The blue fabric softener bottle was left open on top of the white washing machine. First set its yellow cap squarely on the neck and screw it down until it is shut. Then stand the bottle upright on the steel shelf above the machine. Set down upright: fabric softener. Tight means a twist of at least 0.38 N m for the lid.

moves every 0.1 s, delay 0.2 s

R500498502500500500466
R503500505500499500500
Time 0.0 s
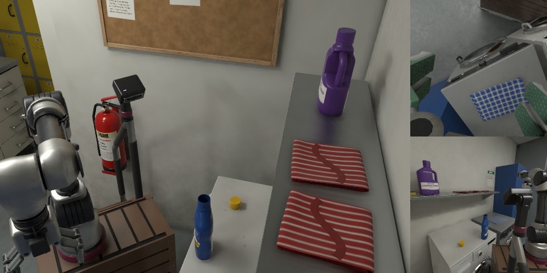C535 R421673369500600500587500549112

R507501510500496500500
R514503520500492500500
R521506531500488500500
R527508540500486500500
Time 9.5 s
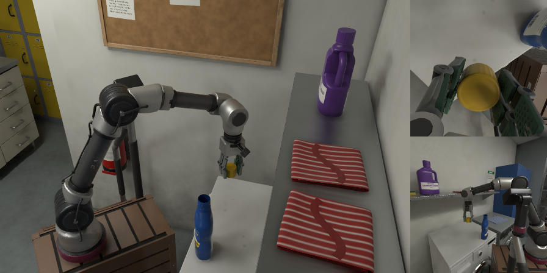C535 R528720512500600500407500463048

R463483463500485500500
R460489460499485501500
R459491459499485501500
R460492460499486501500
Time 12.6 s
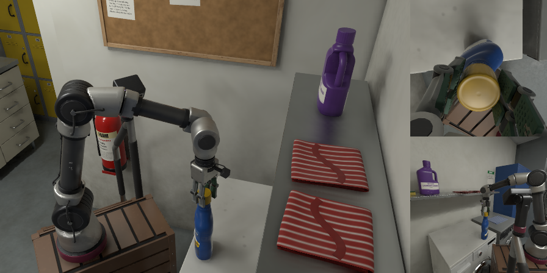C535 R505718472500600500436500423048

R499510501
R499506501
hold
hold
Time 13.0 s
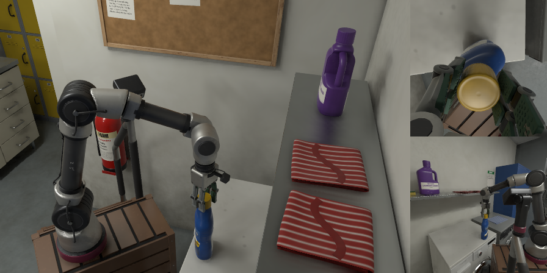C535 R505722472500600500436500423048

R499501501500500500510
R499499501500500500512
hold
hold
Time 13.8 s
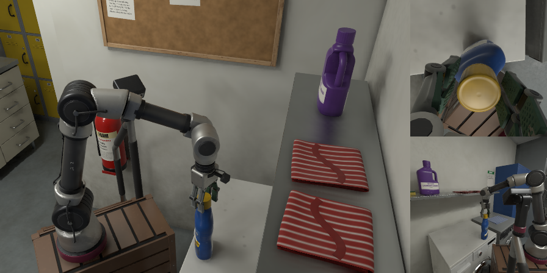C535 R505722472500600500436500423060

R499486501
R498475500
R499473500
R499479500500500500471
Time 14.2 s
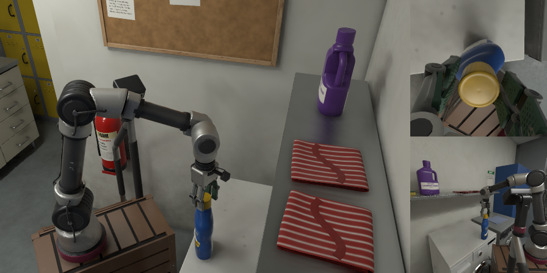C535 R505717472500600500436500423060

R499489501
hold
hold
hold
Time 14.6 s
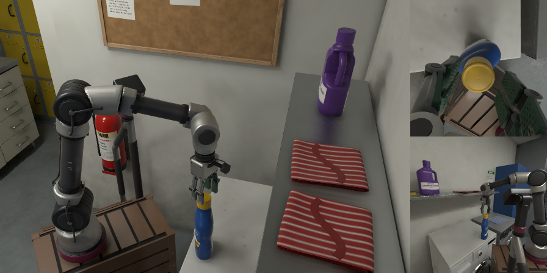C535 R504712472500600500436500423060

hold
hold
hold
hold
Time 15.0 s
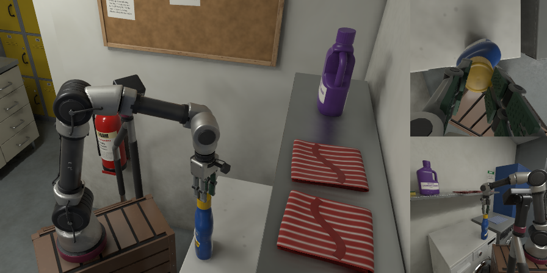C535 R504712472500600500436500423031

R499502501
R499507501
R499509501
R499508501500504500500
R499509501500522500500
R499509501500542500500
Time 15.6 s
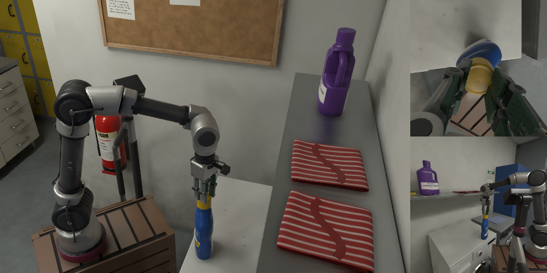C535 R504714472500600500436500423031

R499509501500554500500
R499509501501557500500
R499509501501557500500
R500509501500556500500
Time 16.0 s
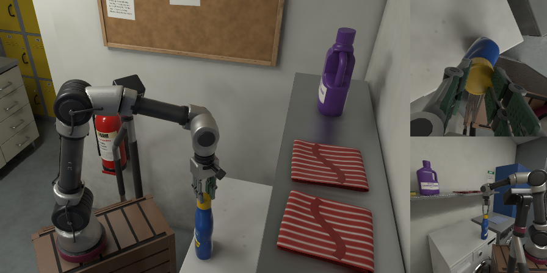C535 R504714472501600500407501462031

R500509501500556500500
R500509501500557500500
R499509501500557500500
R500509501500556500500
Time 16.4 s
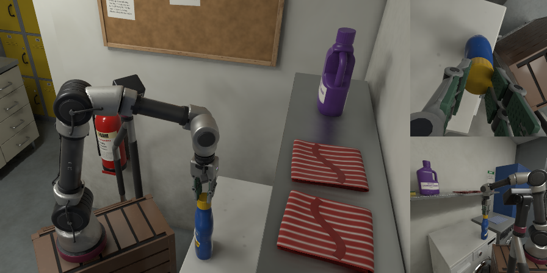C535 R504714472501600500408501539031

R500510501500556500500
R500511501500557500500
R499512501500557500500
R499513500500556500500
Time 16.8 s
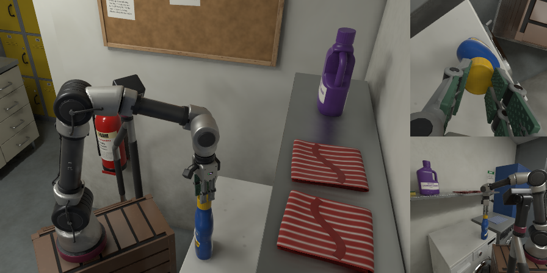C535 R504714472500600500473500596031

R500514500500556500500
R500515501500557500500
R500516501500557501500
R500517501500557501500
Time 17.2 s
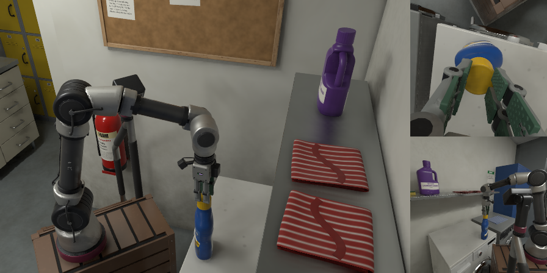C535 R504714472501600500541500591031

R500518500500556500500
R500519500500556500500
R500520500500557500500
R500520500500557501500
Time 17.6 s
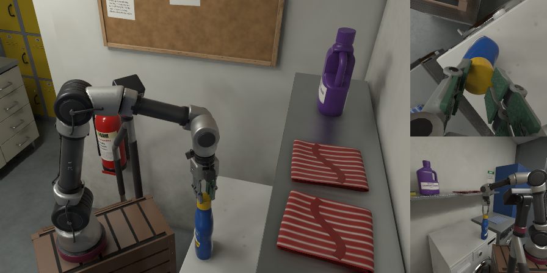C535 R504715472501600500594499535032

R500521500500557500500
R499521500500557500500
R499521500500557500500
R499521500500553501497
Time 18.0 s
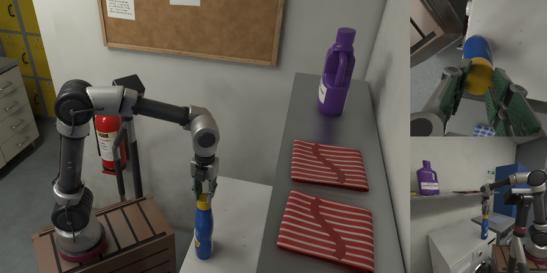C535 R504715472501600500590500457033

R499521501500535501500
R499521501500516501500
hold
hold
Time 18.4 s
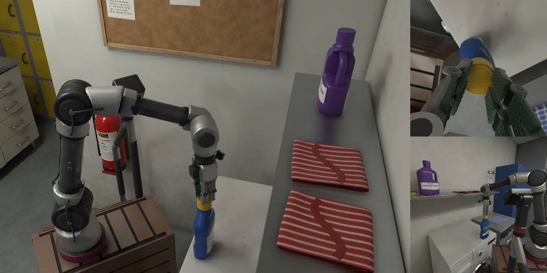C535 R505715471501600500545499411032

R498521501
hold
hold
R498517501501502502505
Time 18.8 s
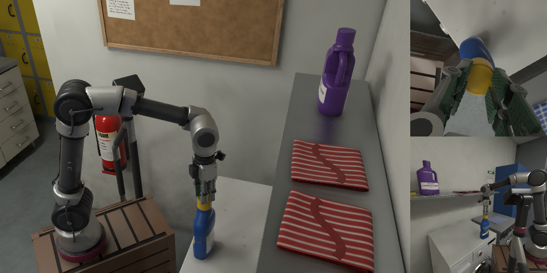C535 R505715472502600499542499409032

R498513501
R498504501502501501500
R498495500504499499540
R497487499509496496540
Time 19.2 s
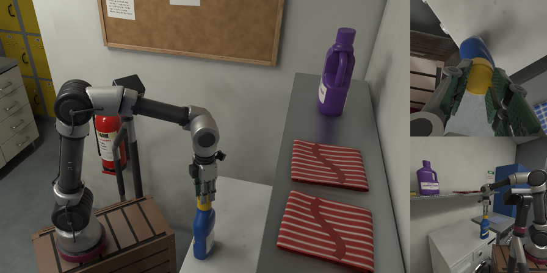C535 R505715471501600499542499409034

R497483497513493493540
R496486495518491489534
R496493494521489486500
R496499493523487484500
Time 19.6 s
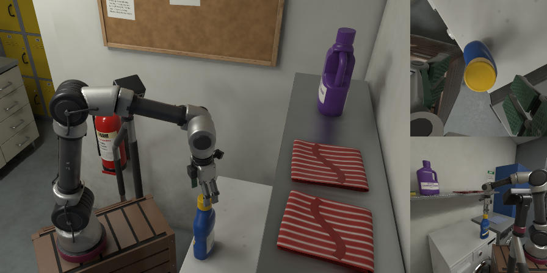C535 R504711471505599511547507412090

R496503494523487484500
R497505494523487483500
R497507495523488482500
R498512497522489481500
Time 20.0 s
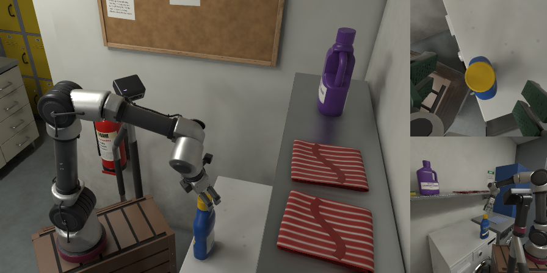C535 R503711468522586546566521428108

R499517499522490480500
R500523501522491479500
R500528502521493478500
R500530504521494478500
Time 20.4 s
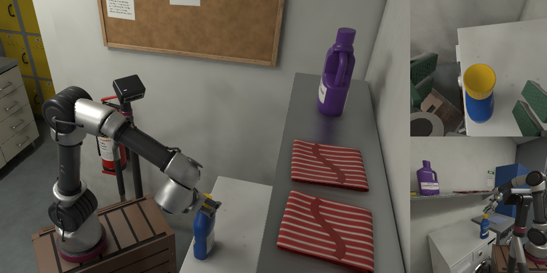C535 R502716466532563570580521444108

R500531504520494478500
R501532505517495481500
R501532506514496486500
R501533507509497491500
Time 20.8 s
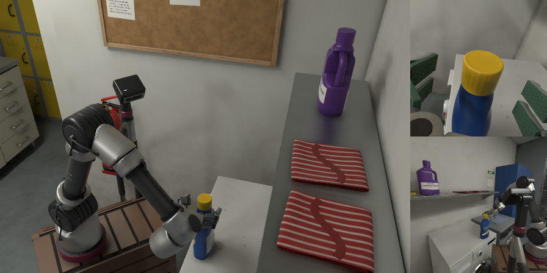C535 R503728467539529587590508457108

R502533508505499495500
R502531508
R502526507
R501519505
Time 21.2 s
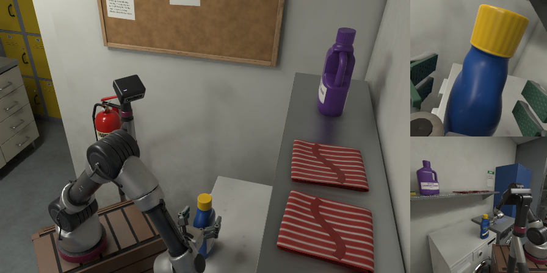C535 R504742470539511591592500461108

R500512504
R499506503
hold
hold
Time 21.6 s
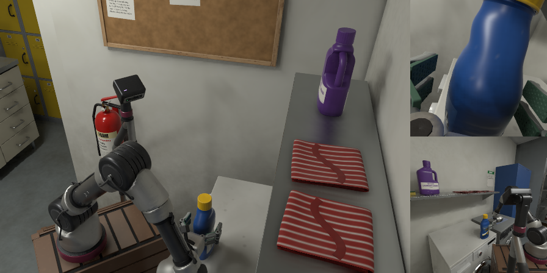C535 R505751472539510591592500461108

hold
hold
R500498500500499500460
R500498500500499500460
R499499501500500500460
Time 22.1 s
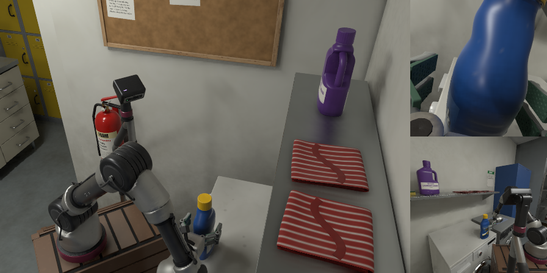C535 R505752472539511591592500461108

hold
R499498501500500500460
R499498500500500500460
R499499500500500500460
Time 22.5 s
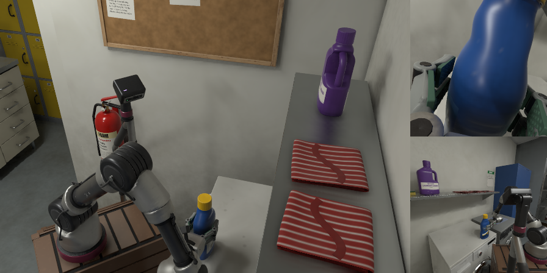C535 R505752472539511592592500461068

R499499500500500500460
R499499501500500500490
R499499501500500500490
R499499501500500500490
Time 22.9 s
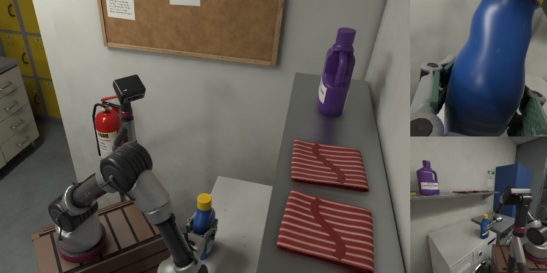C535 R505751472539511592592500461065

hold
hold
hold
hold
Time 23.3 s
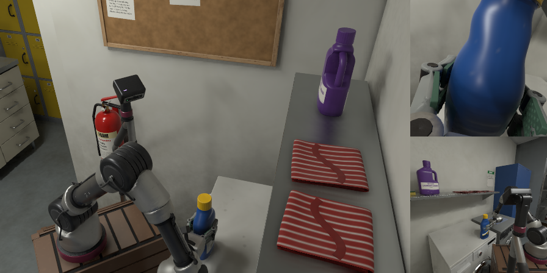C535 R505752472539510592592500461065

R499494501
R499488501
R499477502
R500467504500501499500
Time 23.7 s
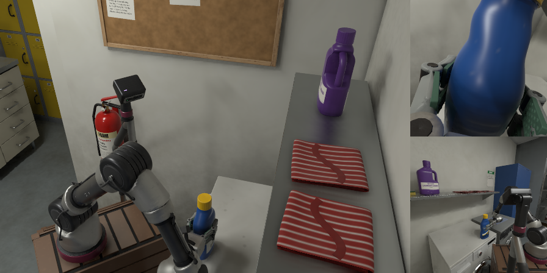C535 R505751472539511592592501461065

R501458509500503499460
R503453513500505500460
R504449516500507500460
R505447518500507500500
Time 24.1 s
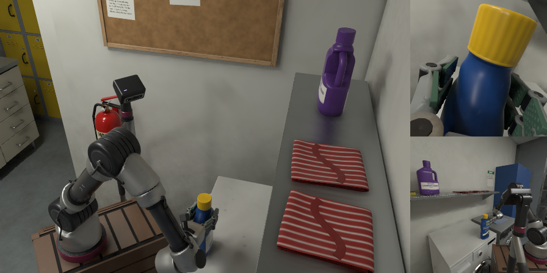C535 R506735475542511590590500457066

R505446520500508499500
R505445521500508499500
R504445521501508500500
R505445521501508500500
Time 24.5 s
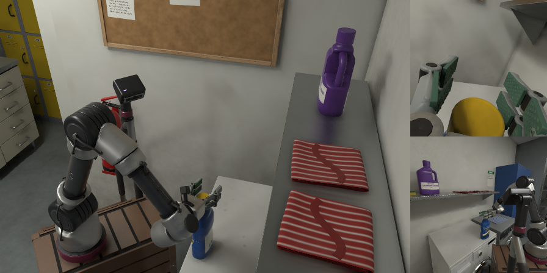C535 R508713483552511585585500448066

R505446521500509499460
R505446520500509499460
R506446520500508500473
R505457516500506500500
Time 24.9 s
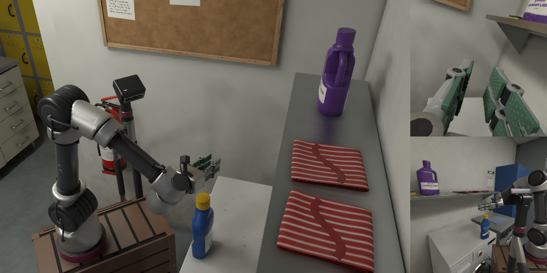C535 R510694490561511579579500439021

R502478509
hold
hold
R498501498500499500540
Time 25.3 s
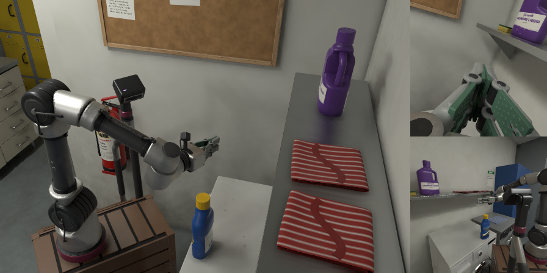C535 R512681495566511575575500434000

R496503494500497500540
R494507487500495500540
R492511482500493500540
R491515478500491500540
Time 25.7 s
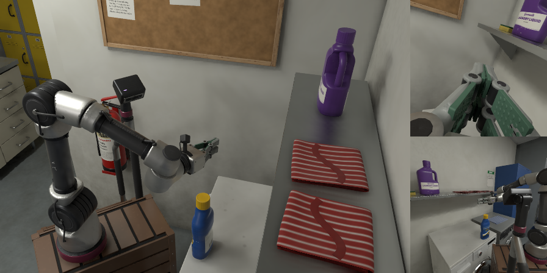C535 R511682493564511576577500436004

R490516475500490500540
R490516474500490499540
R489517474500489499540
R490517474500489500500
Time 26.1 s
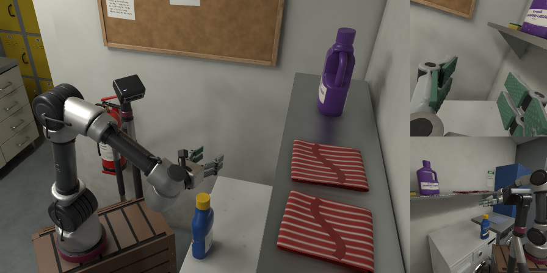C535 R508688483554511583584500446080

R490519474500490500500
R491523478500491500500
R493531483500493500500
R496540490500495500500
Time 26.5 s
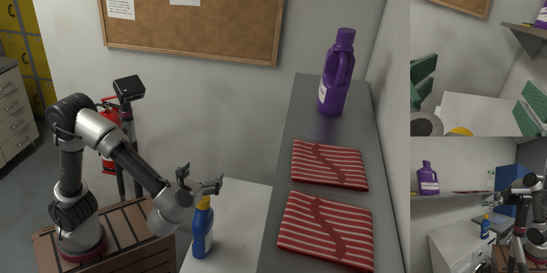C535 R504696472542510590591500458108

R498549495
R499554499
R499556501
R500555502
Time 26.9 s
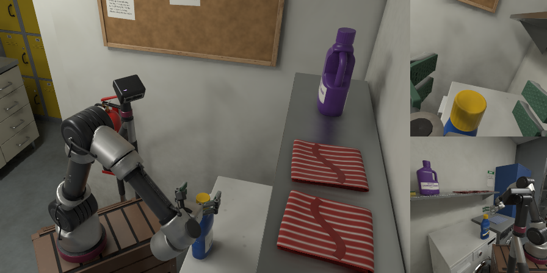C535 R502713468537510592593500463108

R501552503
R502546505
R502541507
R502534508
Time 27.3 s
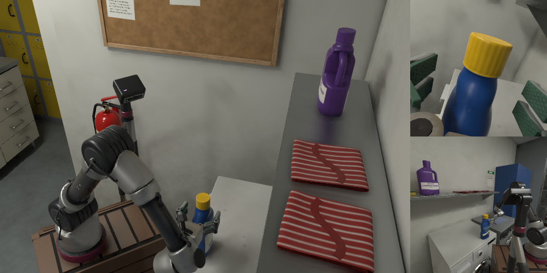C535 R503736469537510593593500463108

R502529508
R501521506
R500513504
R500505502
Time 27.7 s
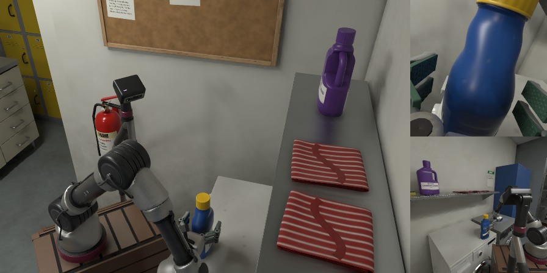C535 R504751472536510593593500463108

hold
R499499501
hold
R499499501500500500460
R499499500500500500460
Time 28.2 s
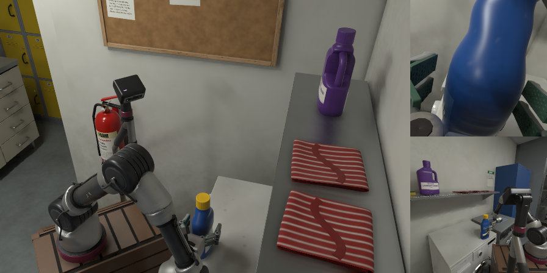C535 R504753473536511593593500463108

R499499500500500500460
hold
R500498501500500500460
R500498501500500500460
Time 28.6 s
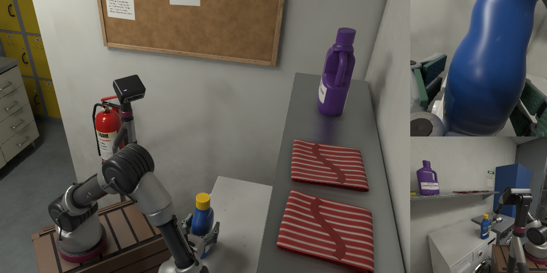C535 R504753472536511593593500463081

R499498501500500500460
R499499501500500500460
R499499501500500500460
R500499501500500500490
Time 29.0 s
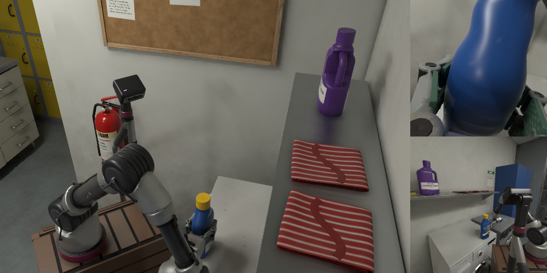C535 R504753473536510593593500463065

R500499501500500500490
R500499501500500500490
hold
hold
